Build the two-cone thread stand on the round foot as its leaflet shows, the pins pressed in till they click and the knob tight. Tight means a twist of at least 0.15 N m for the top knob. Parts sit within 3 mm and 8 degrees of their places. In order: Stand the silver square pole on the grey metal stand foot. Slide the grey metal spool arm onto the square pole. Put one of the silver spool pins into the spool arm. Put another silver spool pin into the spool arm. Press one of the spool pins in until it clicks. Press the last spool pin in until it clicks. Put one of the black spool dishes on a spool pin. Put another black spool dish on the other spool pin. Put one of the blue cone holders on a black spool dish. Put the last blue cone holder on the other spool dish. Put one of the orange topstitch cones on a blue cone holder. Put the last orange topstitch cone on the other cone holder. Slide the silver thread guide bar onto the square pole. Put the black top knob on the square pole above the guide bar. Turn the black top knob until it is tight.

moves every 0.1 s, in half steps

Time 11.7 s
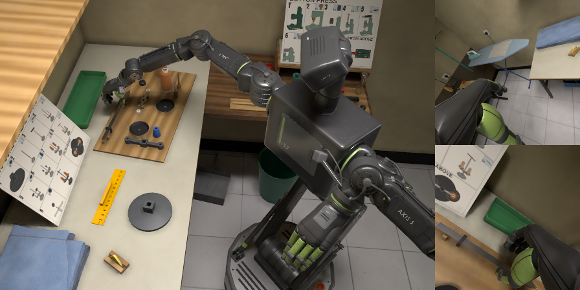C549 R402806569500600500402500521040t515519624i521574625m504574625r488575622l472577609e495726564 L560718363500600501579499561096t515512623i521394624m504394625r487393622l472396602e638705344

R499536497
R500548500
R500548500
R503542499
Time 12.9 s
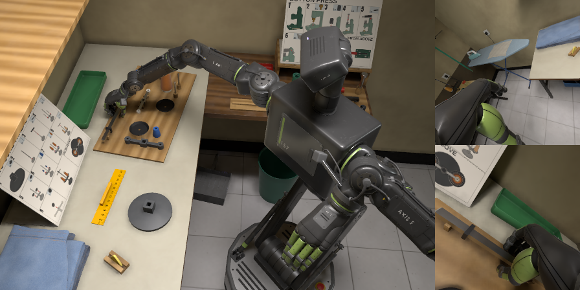C549 R402821569500600500402500521029t515525624i521570625m504569625r488570622l472571609e488731557 L560718363500600501579499561096t515512623i521394624m504394625r487393622l472396602e638705344

Rt500504500m500496500r500495500l500495500
Rt500504500i500496500m500495500r500495500l500495500
Rt500504500i500496500m500495500r500495500l500495500
Rt500504500m500495500r500495500l500495500
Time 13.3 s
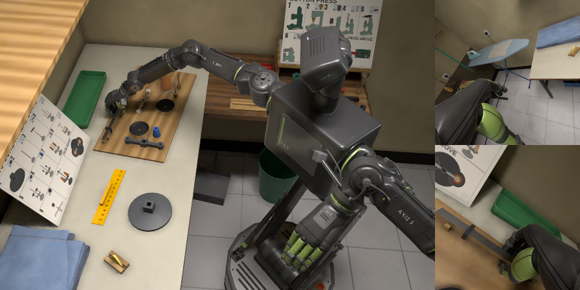C549 R402821569500600500402500521019t515530625i521565625m504563625r488563622l472565609e488731557 L560718363500600501579499561096t515512623i521394624m504394625r487393622l472396602e638705344

Rt500504500i500496500m500495500r500494500l500495500
Rt500505500i500496500m500501500r500494500l500495500
Rt500505500i500496500m500501500r500499500l500495500
Rt500505500i500496500l500495500
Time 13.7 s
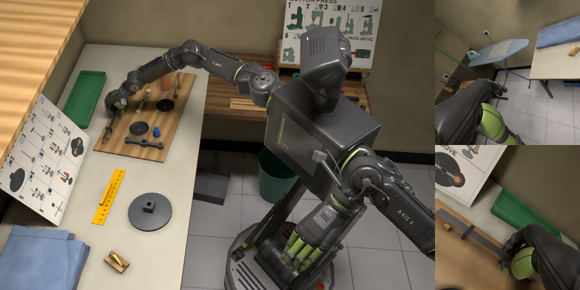C549 R401821569500600500402500521012t515534625i521561625m504562625r487560623l472558609e488731557 L560718363500600501579499561096t515512623i521394624m504394625r487393622l472396602e638705344

Rt500500499i500498500l500495500
Rt500509497i500497499m500498499r500496499l501501500
R503498499t501517494i500492497m500495498r500495498
Rt502523491i499489495m500494497r501495498
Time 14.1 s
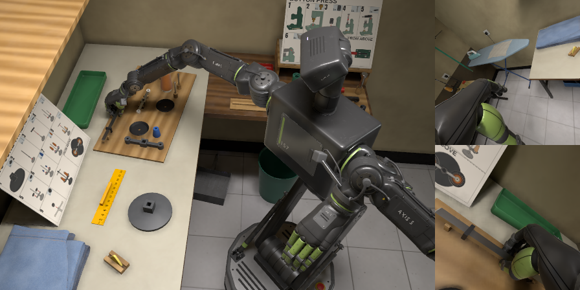C549 R401821569500600500402500521009t515536624i521560625m504561625r487560622l473558609e488731557 L560718363500600501579499561096t515512623i521394624m504394625r487393622l472396602e638705344

Ri499489496r501495498l500501500
Rm500495498
hold
R503496499500502500500
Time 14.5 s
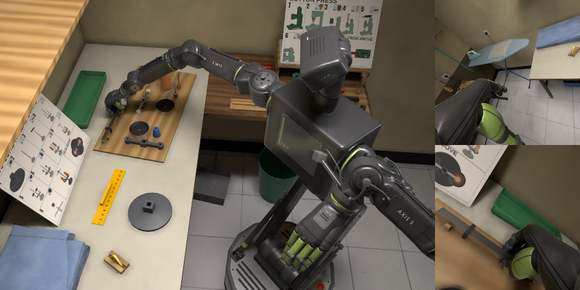C549 R401821569500600500402500521009t515537624i521560625m504561625r488560622l473558609e488731557 L560718363500600501579499561096t515512623i521394624m504394625r487393622l472396602e638705344

Ri500488496
hold
hold
hold
R503472499
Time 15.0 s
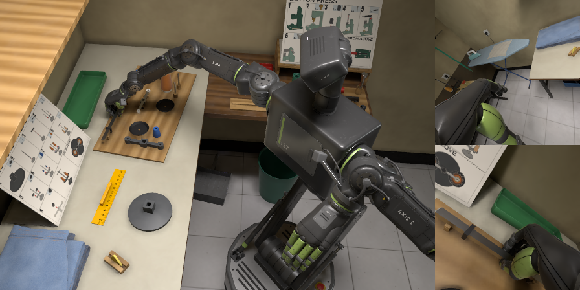C549 R402820569500600500402500521009t515537624i521560625m504561625r487560622l473558609e488731557 L560718363500600501579499561096t515512623i521394624m504394625r487393622l472396602e638705344

R498448495502498501500
R482434477508494506500
R464430453516488509500
R448438435522482514500
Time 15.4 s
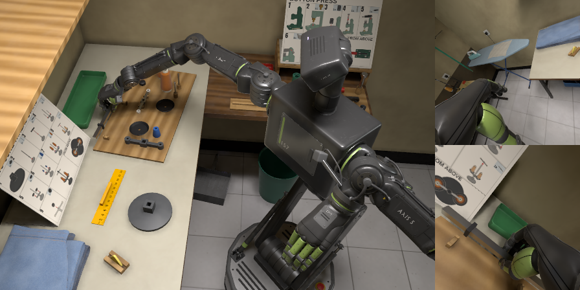C549 R396807563495600508401494515009t516537624i521561625m504560625r488558621l473558609e491727560 L560718363500600501579499561096t515512623i521394624m504394625r487393622l472396602e638705344

R441452427526478516500
R440460424526478516500
R442462425527478517500
R451462425527478517500
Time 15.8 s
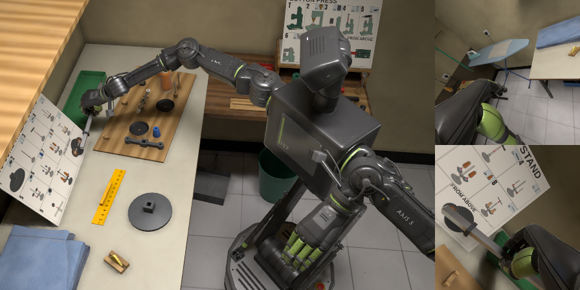C549 R382799547480595526402481496009t516537624i521561625m504560625r488558621l473558609e484727553 L559718363500600501579499561096t515512623i521394624m504394625r487393622l472396602e638705344

R463462426526478516500
R478462427525478518500
R492464426525478518500
R507468426526478516500
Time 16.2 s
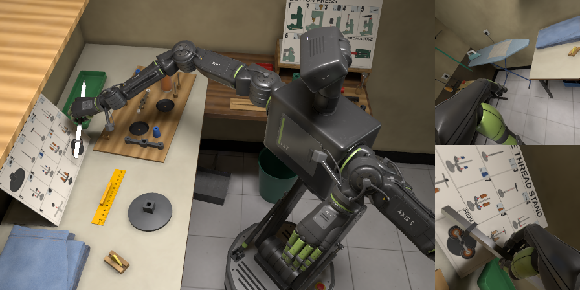C549 R377792533466586537407472478009t517537624i521561625m504560625r488558621l473558609e481727548 L560718363500600501579499561096t515512623i521394624m504394625r487393622l472396602e638705344

R519468423527478517500t500521492i499487495r500498499
R535470423527478517500
R548470423526478516500
R562472425526478516500
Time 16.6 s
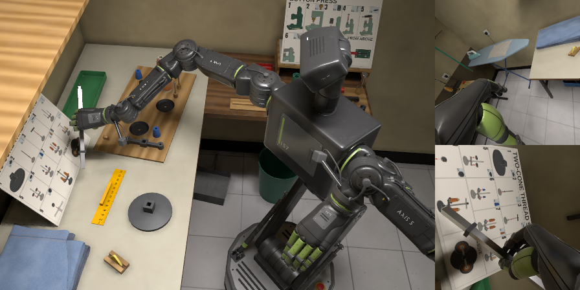C549 R385785515446571546417467454008t516537624i521561625m504560625r487559621l473558609e482727550 L560718363500600501579499561096t515512623i521394624m504394625r487393622l472396602e638705344

R573474426526480516500
R578476425526480516500e504498506
R579476424526478516500e498496499
R578476425526478516500e497498497
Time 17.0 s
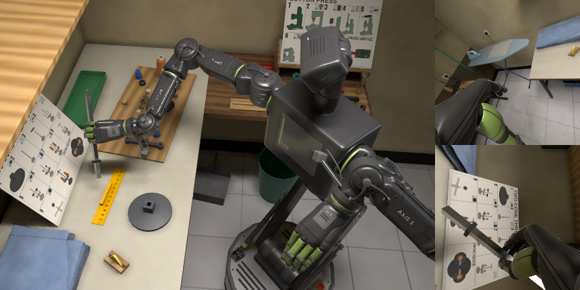C549 R401780498431553548431468436008t516537624i521561625m504560625r487559621l473558609e484727552 L560718363500600501579499561096t515512623i521394624m504394625r487393622l472396602e638705344

R580476424526478516500e491502487
R580478426526480514500t499520492i499486495
R578478425526480514500
R580478426526480516500
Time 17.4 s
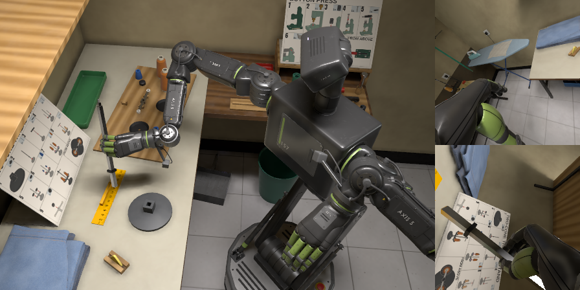C549 R416775484419537546443474422008t516537624i521561625m504560625r487559621l473558609e481727548 L560718363500600501579499561096t515512623i521394624m504394625r487393622l472396602e638705344

R580478426526478516500e476506461
R580476426526478516500e472500455
R577476427526480516500
R576478429526480516500
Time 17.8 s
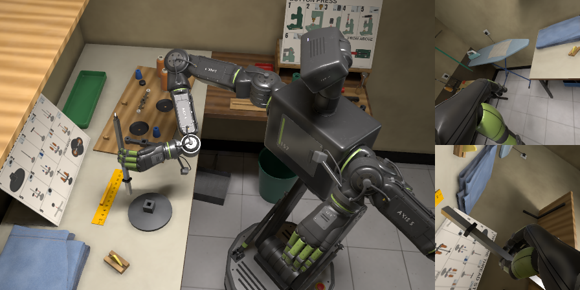C549 R435769466408516536462486408008t516537624i521561625m504560625r487559621l473558609e476728539 L560718363500600501579499561096t515512623i521394624m504394625r487393622l472396602e638705344

R575478431526480516500
R572484434525480513500
R565494439521482512500
R543512463514490508500e489526457
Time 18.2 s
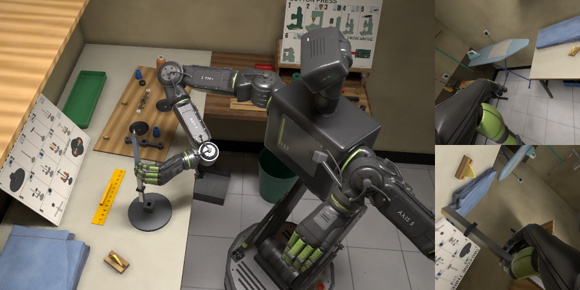C549 R449766452403501524476499403008t516537624i521561625m504560625r487559621l473558609e471731525 L560718363500600501579499561096t515512623i521394624m504394625r487393622l472396602e638705344

R520528485506496505500
R505520498t498520492r500499500
R501506503
hold
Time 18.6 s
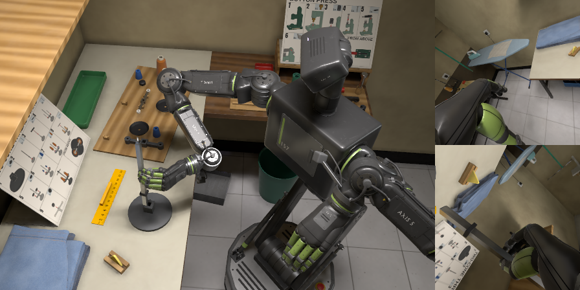C549 R450770451403499523477500403009t515537624i521561625m504560625r487560622l473558609e470735522 L560718363500600501579499561096t515512623i521394624m504394625r487393622l472396602e638705344

hold
Rm501495498r500497499
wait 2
R500498504
hold
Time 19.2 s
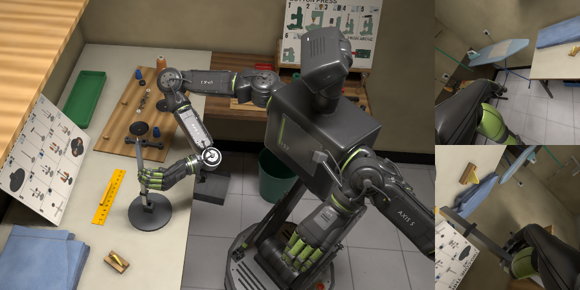C549 R450770451403500523477500403009t515537624i521561625m504560625r487559622l473558609e471735522 L560718363500600501579499561096t515512623i521394624m504394625r487393622l472396602e638705344

hold
hold
R502500501
R501504503501498498500
R502506505503498499500
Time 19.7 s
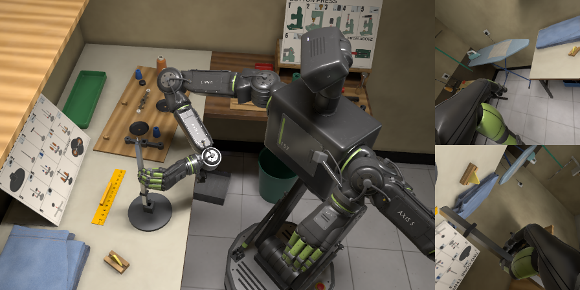C549 R450771451403500522478501403009t515537624i521561625m504560625r487559622l473558609e471735523 L560718363500600501579499561096t515512623i521394624m504394625r487393622l472396602e638705344

R504506506503498499500
R504508506e505512509
R502508505503500499500e506516511
R502508505503500499500e505512509
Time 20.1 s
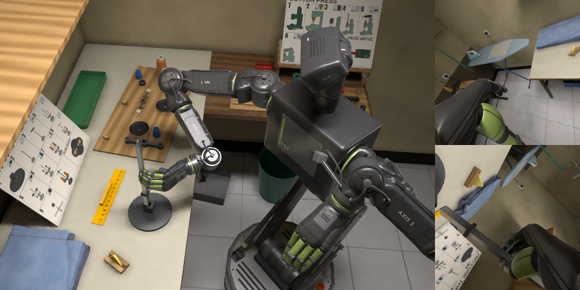C549 R450773452402500521479503402009t515537624i521560625m504560625r487559622l473558609e471737525 L560718363500600501579499561096t515512623i521394624m504394625r487393622l472396602e638705344

R502506505503498499500
R502506505503498499500
R503508503503498499500
R503508503503498499500
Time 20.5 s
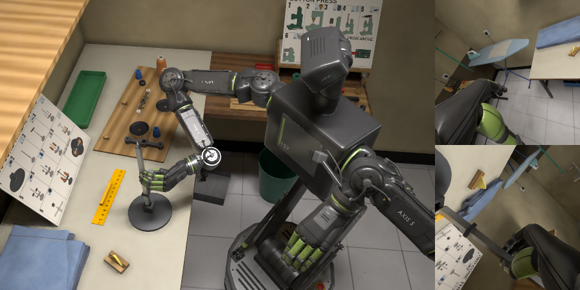C549 R450775453402501520480505402009t515537624i521560625m504560625r487559622l473558609e472738526 L560718363500600501579499561096t515512623i521394624m504394625r487393622l472396602e638705344

R503508503i499485494r501497499
R503508503
R501508503
R501508503
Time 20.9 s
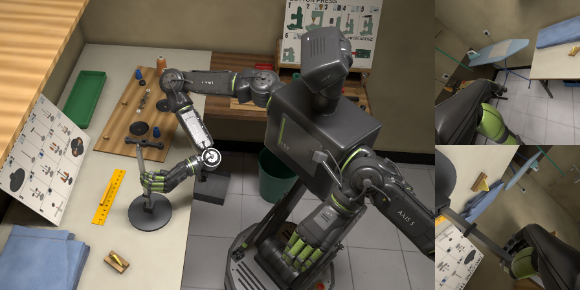C549 R450778453402501520480506402008t515537624i520560625m504560625r487559622l473558609e472739526 L560718363500600501579499561096t515512623i521394624m504394625r487393622l472396602e638705344

R502508501
R502508501
R502508501
R502508501
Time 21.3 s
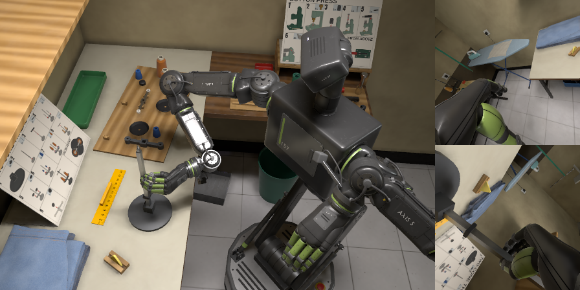C549 R450780453402501520480506402008t515537624i520560625m504560625r487559622l473558609e472740525 L560718363500600501579499561096t515512623i521394624m504394625r487393622l472396602e638705344

R502506501
R501506503
R501508503
R502508501
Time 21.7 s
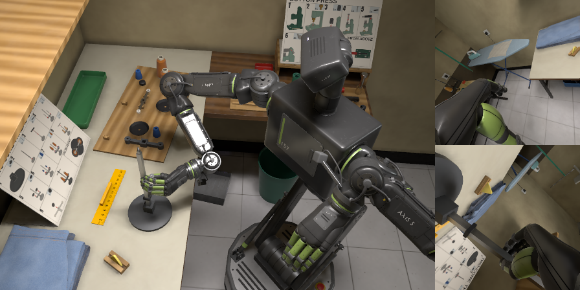C549 R450782453402501520480506402008t515537624i520560625m504560625r487559622l473558609e472741525 L560718363500600501579499561096t515512623i521394624m504394625r487393622l472396602e638705344

R502508501
R502508501
R502508501
R502508501
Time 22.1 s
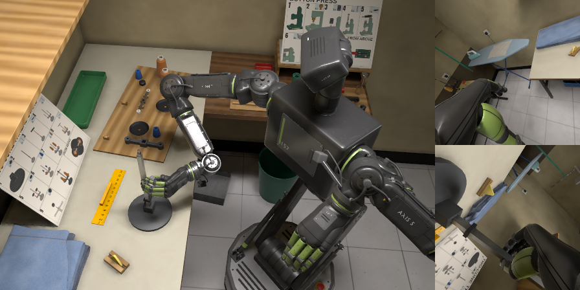C549 R450784453402501520480506402008t515537624i520560625m504560625r487559622l473558609e473743524 L560718363500600501579499561096t515512623i521394624m504394625r487393622l472396602e638705344

R502508501
R501506503
R502498501
R501496503
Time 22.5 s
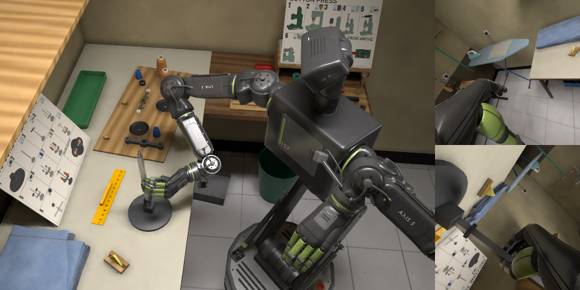C549 R451785453402501520480505402009t514537624i520560625m504560625r487559622l473558609e473743524 L560718363500600501579499561096t515512623i521394624m504394625r487393622l472396602e638705344

hold
Rt501520493m500496499
hold
hold
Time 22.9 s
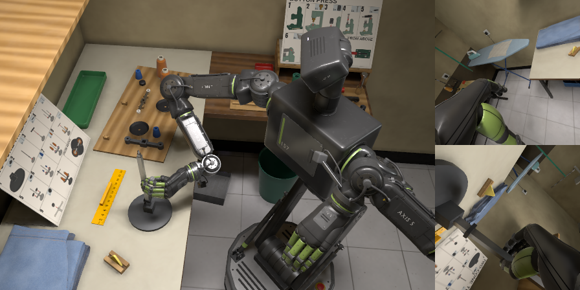C549 R450785453402501520480506402009t515536624i520560625m504560625r488559622l473558609e473743524 L560718363500600501579499561096t515512623i521394624m504394625r487393622l472396602e638705344

Rt501518493i500487495r500498500
Rt500508497i500494498m500498499r500499500
Rt500499500i500501500m500501500r500501500
Rt500498500i500503500m500503500r500503500l500503500
Rt500496500i500504500m500505500r500505500l500505500
